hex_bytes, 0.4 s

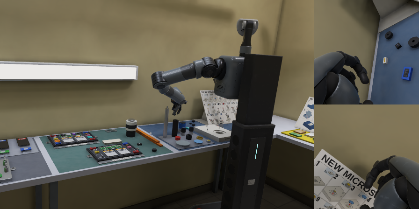R 536 265 2186, 0 100 -1, -54 1 84, 16, tips 17 24 108, 26 69 109, 6 44 75, -13 40 67. L 180 500 2003, -16 98 12, -37 5 -93, 16, tips 17 -24 107, 26 -69 109, 6 -44 75, -13 -40 67. Base. Camera 588, 2 21 98, 100 -8 0

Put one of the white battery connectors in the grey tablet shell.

800800800800800800D5B80080080080080080080080080080080080097043C9A689F81FB65D66800800800800800800800800800800800800800800800
